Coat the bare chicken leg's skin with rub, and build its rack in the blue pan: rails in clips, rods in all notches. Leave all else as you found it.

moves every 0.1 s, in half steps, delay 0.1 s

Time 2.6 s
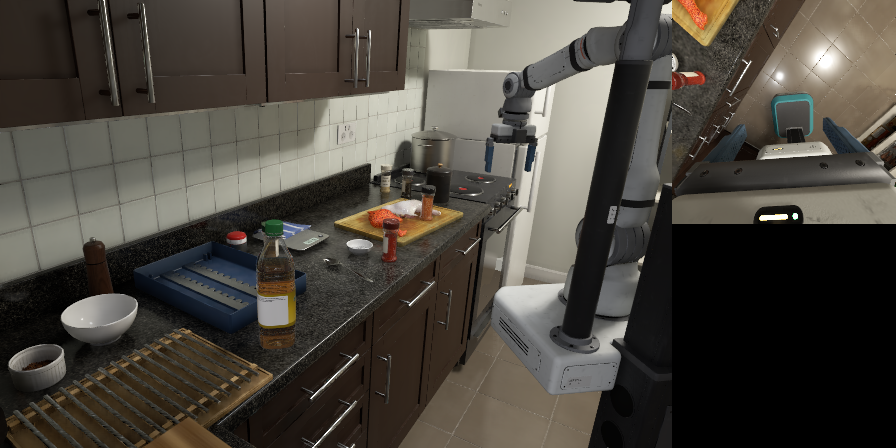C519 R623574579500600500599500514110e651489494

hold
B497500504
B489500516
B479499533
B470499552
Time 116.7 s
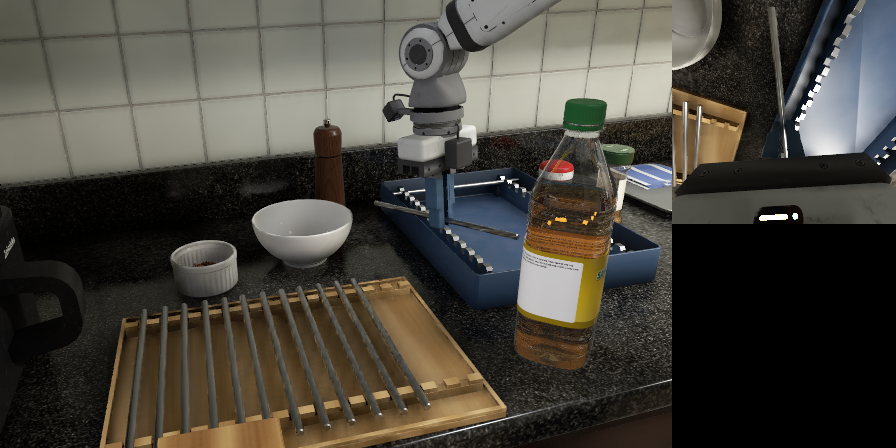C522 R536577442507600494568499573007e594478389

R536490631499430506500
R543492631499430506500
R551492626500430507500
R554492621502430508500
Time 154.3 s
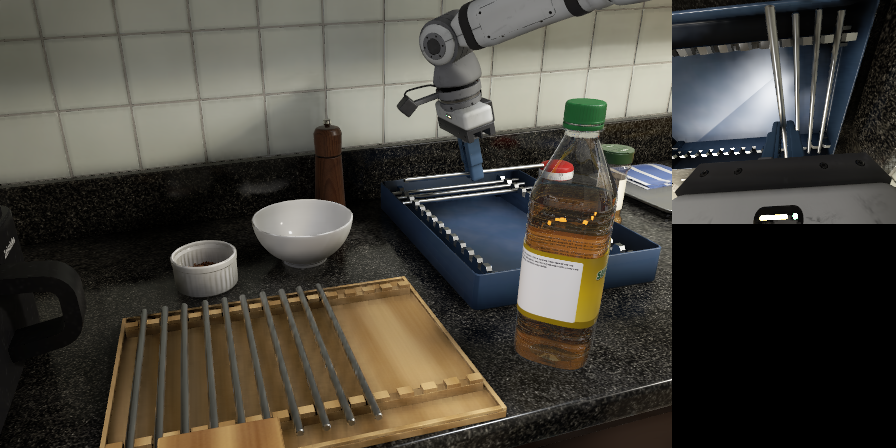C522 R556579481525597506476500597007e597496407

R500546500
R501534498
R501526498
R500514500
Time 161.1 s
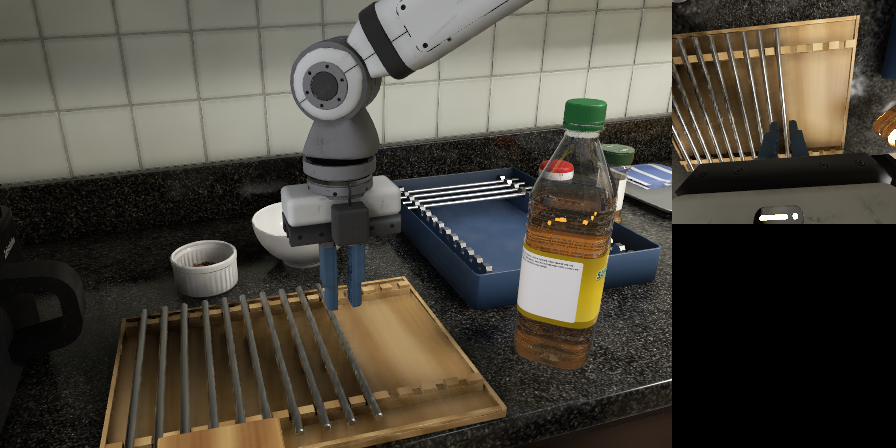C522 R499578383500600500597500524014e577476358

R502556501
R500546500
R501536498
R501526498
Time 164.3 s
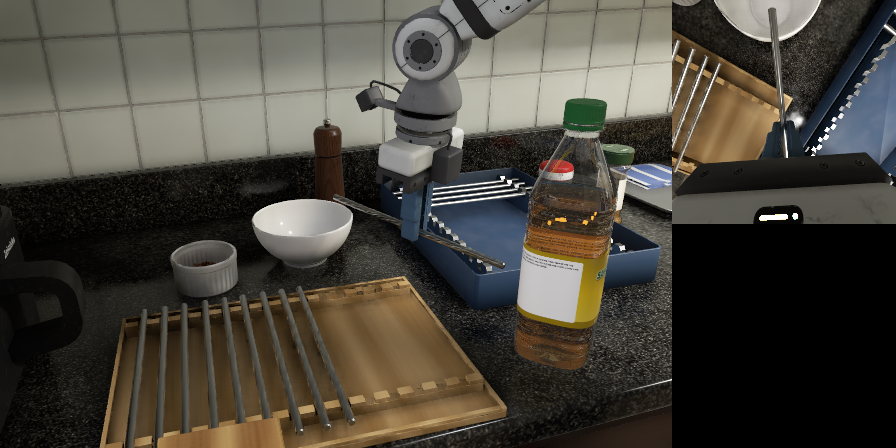C522 R525572422495599514558492581007e595464372

R572504618514448492500
R572502618514446492500
R574502616517446492500
R574500616518448490500
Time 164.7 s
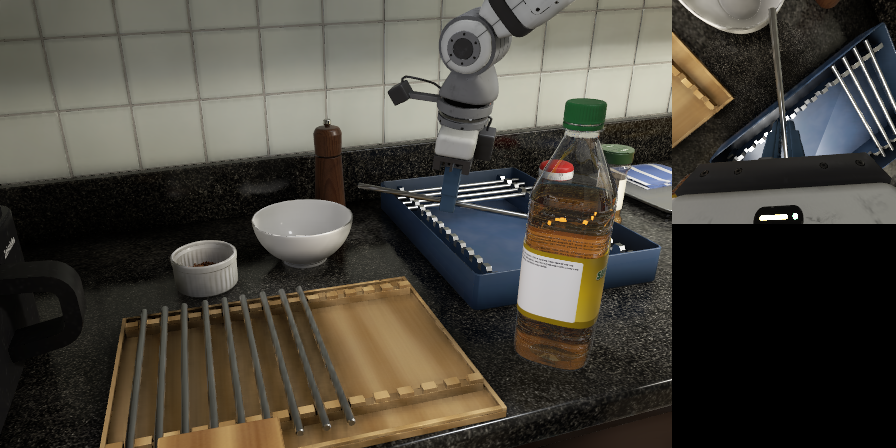C522 R539573444494598520527482595007e600464380

R574500616519448488500
R570500614517450487500
R560500596516458489500
R544500572514468490500
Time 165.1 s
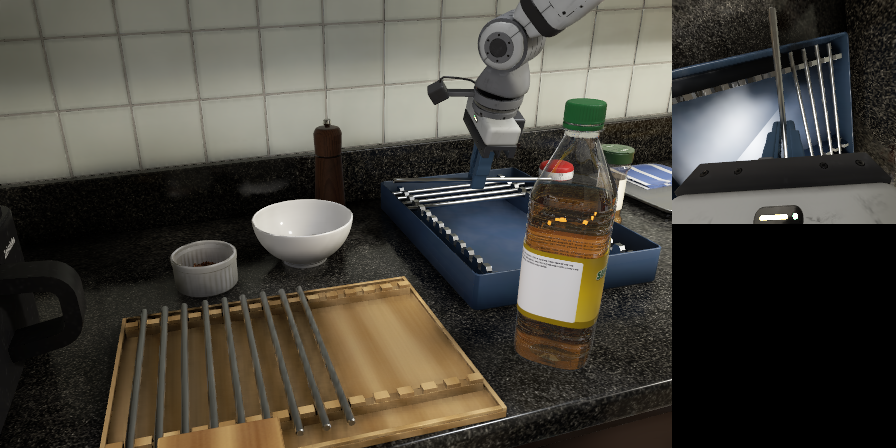C522 R555573469492595529489470595007e608466389

R523500538509482494500
R506498513
hold
hold
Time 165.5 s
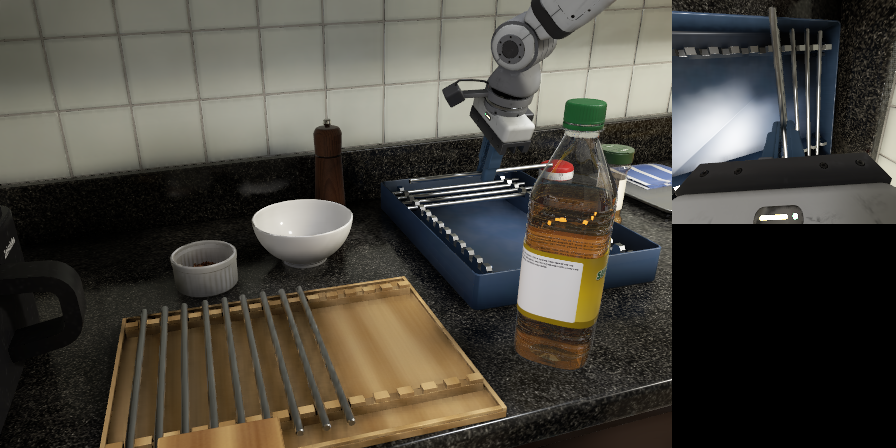C522 R559573476492594533477466591007e610468393

hold
hold
hold
hold
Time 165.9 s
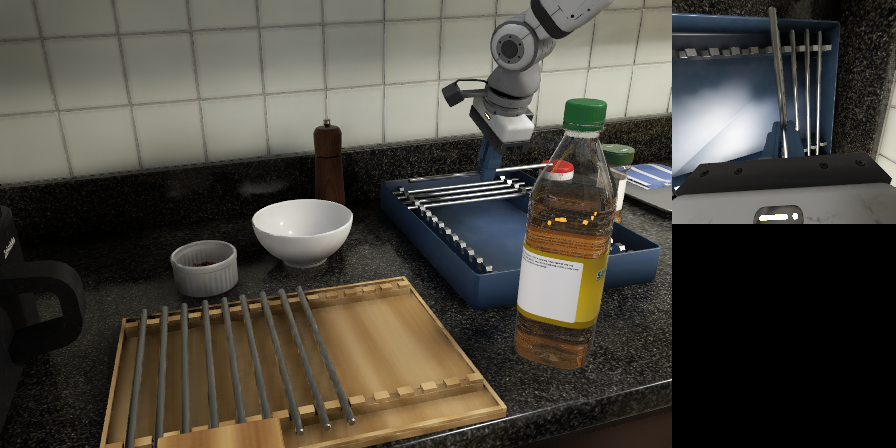C522 R559573476492594533478466591007e610468393

hold
hold
hold
hold
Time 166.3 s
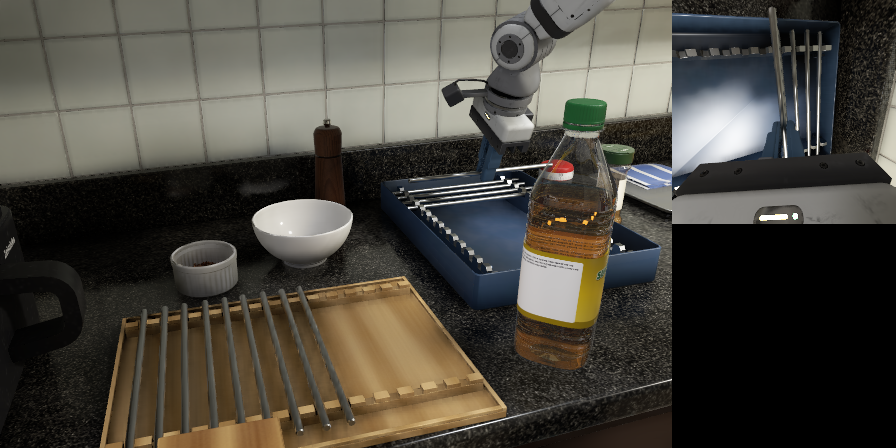C522 R559573476492594533478466591007e610467393

hold
hold
hold
hold
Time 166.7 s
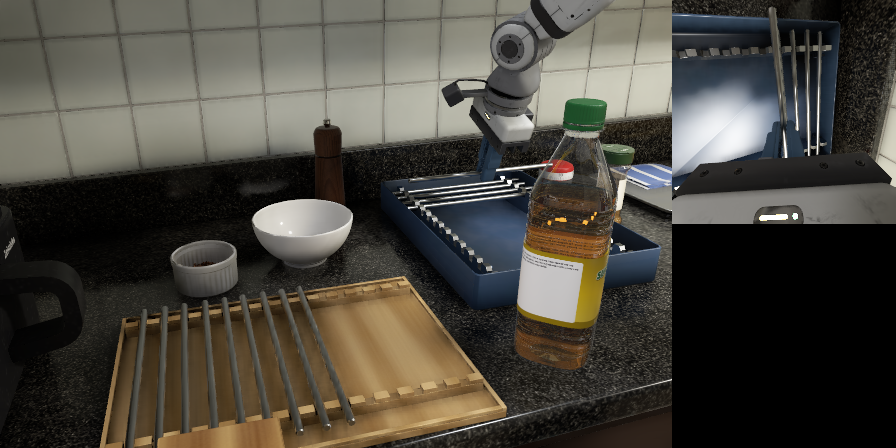C522 R559573476492594533478466591007e610467393

hold
hold
hold
hold
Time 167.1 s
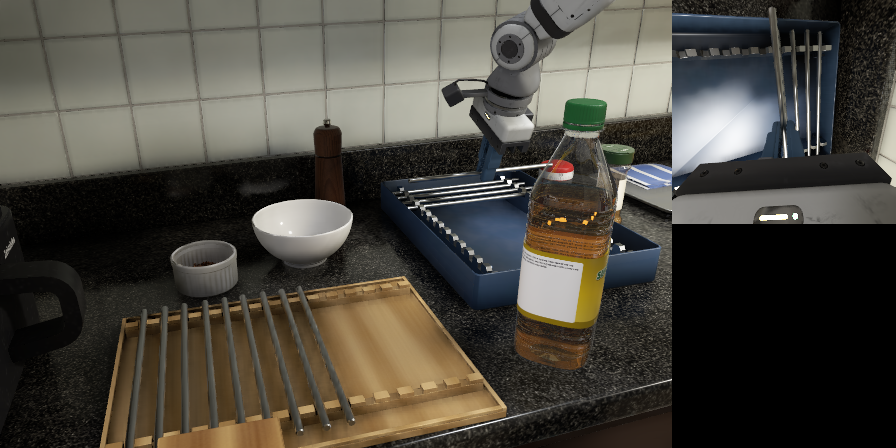C522 R559573476492594533478466591007e610467393

hold
hold
hold
hold
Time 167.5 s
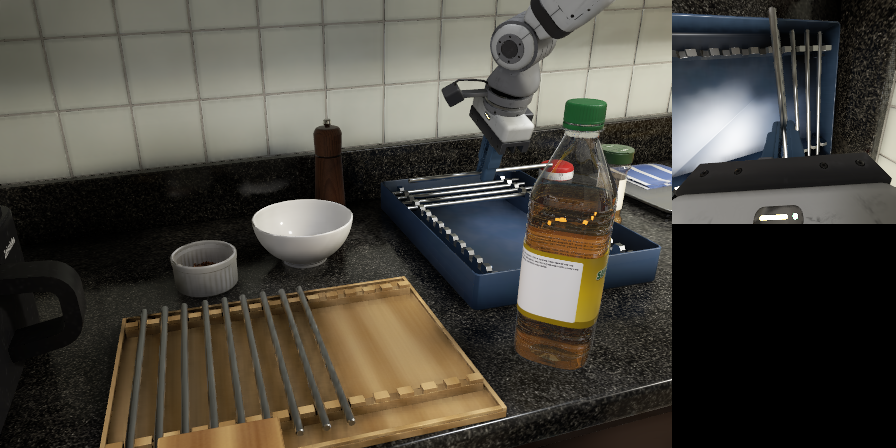C522 R559573476492594533478466591007e610468393

hold
hold
hold
hold
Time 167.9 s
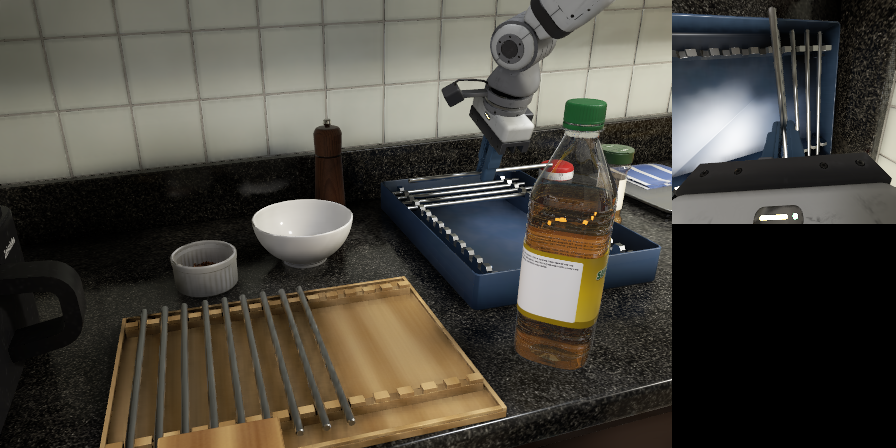C522 R559573476492594533478466591007e610468393

hold
hold
hold
hold
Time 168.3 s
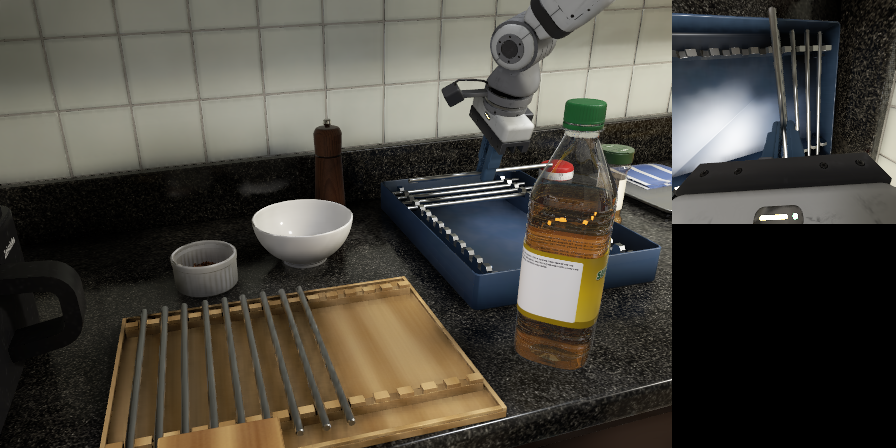C522 R559573476492594533478466591007e610468393

hold
R499526497500498500500
R500552496
R500560496
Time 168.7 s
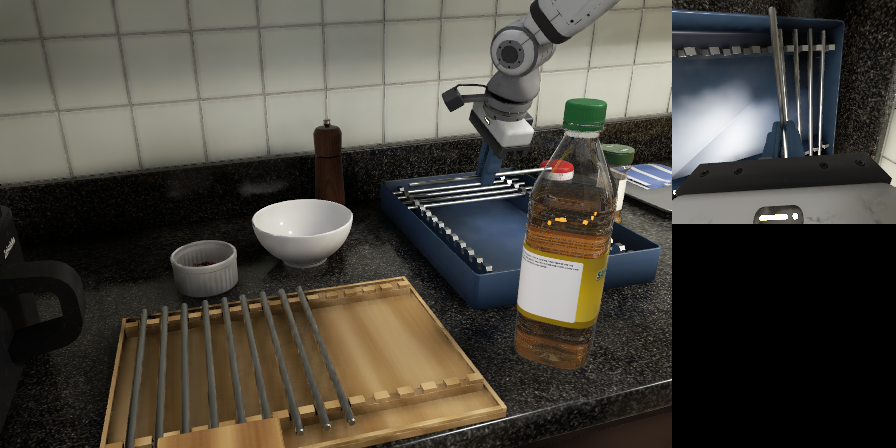C522 R559577475492594533477466591007e610468394

R501548498
R501534498
R500524500
R500514500
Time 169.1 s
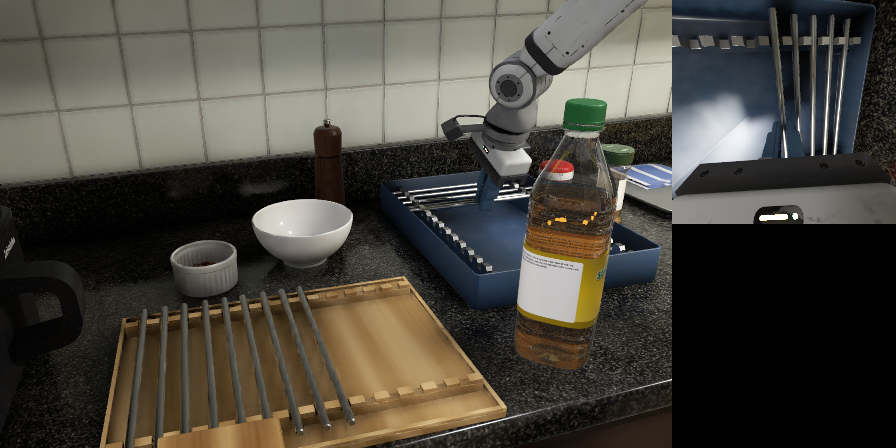C522 R559587475492594533477466591007e607473397

hold
hold
hold
hold
